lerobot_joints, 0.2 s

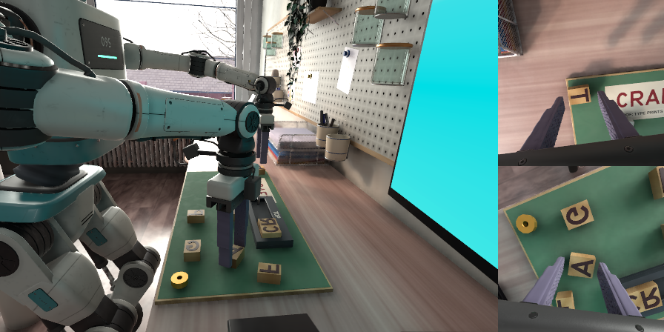R joints 73 50 -88 99 -103 81 74, 458 -255 771, -1 0 -100, 41 91 -1, 58. L joints 87 38 -100 74 -90 78 -136, 555 257 807, 0 0 -100, 13 -99 0, 58. Torso joints 319. Base. Camera 458 -713 1104, 5 94 -32, 100 -4 4
{"right_j1.pos": 72.6, "right_j2.pos": 50.4, "right_j3.pos": -87.5, "right_j4.pos": 99.4, "right_j5.pos": -102.6, "right_j6.pos": 81.4, "right_j7.pos": 73.8, "right_grip.pos": 45, "left_j1.pos": 86.8, "left_j2.pos": 37.5, "left_j3.pos": -99.5, "left_j4.pos": 73.9, "left_j5.pos": -89.5, "left_j6.pos": 78.4, "left_j7.pos": -136.1, "left_grip.pos": 45, "t1.pos": 319.3, "forward.pos": 0.0, "left.pos": 0.0, "turn_left.pos": 0.0}

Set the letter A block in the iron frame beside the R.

{"right_j1.pos": 72.2, "right_j2.pos": 50.6, "right_j3.pos": -87.6, "right_j4.pos": 99.5, "right_j5.pos": -103.1, "right_j6.pos": 80.7, "right_j7.pos": 74.3, "right_grip.pos": 27, "left_j1.pos": 86.8, "left_j2.pos": 37.5, "left_j3.pos": -99.5, "left_j4.pos": 74.0, "left_j5.pos": -89.5, "left_j6.pos": 78.4, "left_j7.pos": -136.1, "left_grip.pos": 45, "t1.pos": 319.3, "forward.pos": 0.0, "left.pos": 0.0, "turn_left.pos": 0.0}
